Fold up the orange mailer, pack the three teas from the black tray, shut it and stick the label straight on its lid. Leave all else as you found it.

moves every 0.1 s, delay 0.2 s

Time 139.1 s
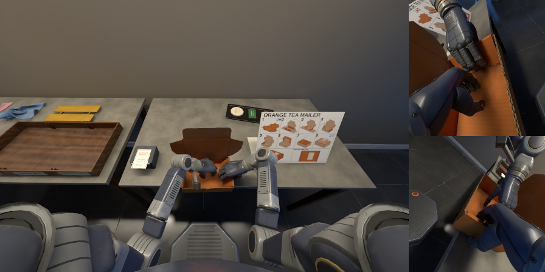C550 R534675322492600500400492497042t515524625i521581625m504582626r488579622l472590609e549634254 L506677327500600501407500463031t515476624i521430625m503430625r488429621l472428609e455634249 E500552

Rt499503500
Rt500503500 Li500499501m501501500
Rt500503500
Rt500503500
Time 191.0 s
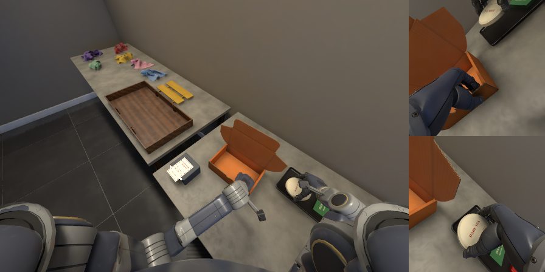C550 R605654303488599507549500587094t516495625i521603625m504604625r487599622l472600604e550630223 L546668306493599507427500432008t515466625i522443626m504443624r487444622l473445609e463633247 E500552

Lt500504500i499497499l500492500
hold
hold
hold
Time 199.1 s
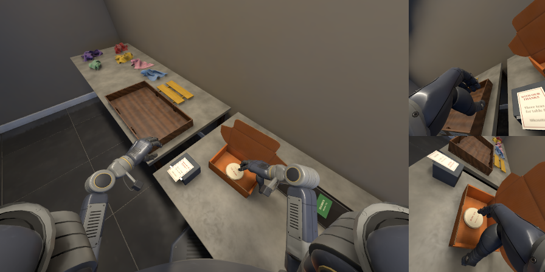C550 R555651309495599491449506586096t515483620i521609623m504611622r488612619l472609599e561631227 L448631337524583551463556426030t515476625i521431625m504431625r487430622l472428609e427625219 E500552

R535502470494513501500
R535503471495515500500
R539504473495519499500 L500499499
R546506477496524499500
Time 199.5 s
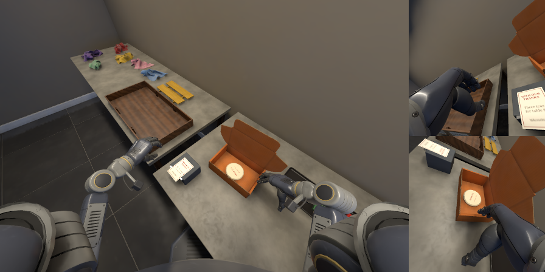C550 R572651294491598484467512593096t515483620i521609623m504611622r488612619l472609599e560626215 L448631337524583550463556426030t515476625i521431625m504431625r487430622l472428609e427625219 E500552

R552508486497529497500
R554508497499532495500
R551507505501529495500e496511522
R545505508502524495500e499511525
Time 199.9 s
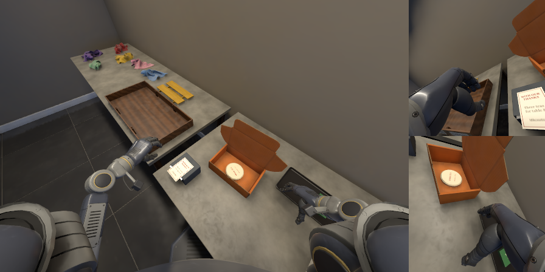C550 R592654287487598484505517598096t515483620i521609623m504611622r488612619l472609599e555626213 L448631337524583551463556426030t515476625i521431625m504431625r487430622l472428609e427625220 E500552

R541504510502520494500e499510528
R540503510502517494500
R538502508503515494500
R535502506503513495500e504506524
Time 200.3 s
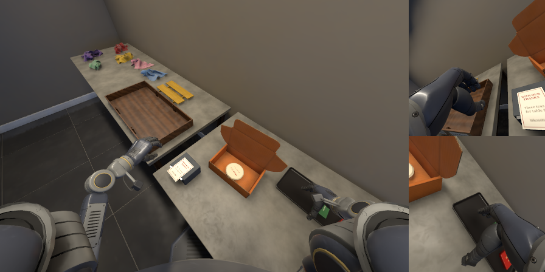C550 R609656289488599490537514592096t515483620i521609623m504611622r488612619l472609599e554630224 L448631337524583551463556426030t515476625i521431625m504431625r487430622l472428609e427625219 E500552

R533502504502511495500e518500498
R534501504502511495500e528494480
R543500503503513495500e534491479
R550501504504515494500
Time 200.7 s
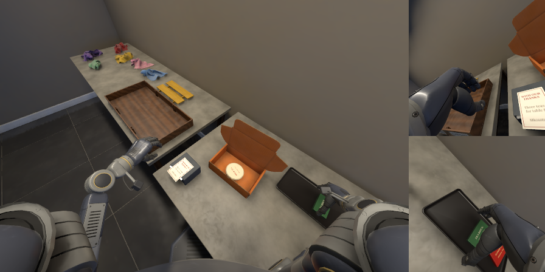C550 R627657292494600495557507582096t515483620i521609623m504611622r488612619l472609599e557632232 L448631337524583550463556426030t515476625i521431625m504431625r487430622l472428609e427625219 E500552

R537500504503511495500
R514500503
R501499501
hold
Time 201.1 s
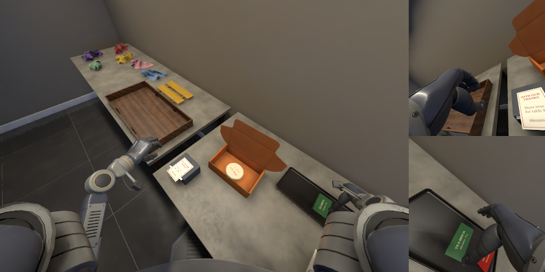C550 R644658294500600500571500570096t515483620i521609623m504611622r488612619l472609599e570629226 L448631337524583551463556426030t515476625i521431625m504431625r487430622l472428609e426625220 E500552

R499499500
hold
R498504498
R494512494
